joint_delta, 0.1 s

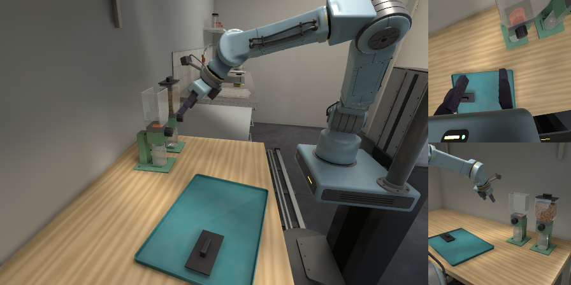R joints -71 42 -71 96 -124 -42 7, 618 219 1116, 59 -6 -80, -12 -99 -2, 58. Torso joints 537. Camera 483 841 1291, 9 -90 -43, -99 -11 4

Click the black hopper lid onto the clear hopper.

R441539487504500477585500
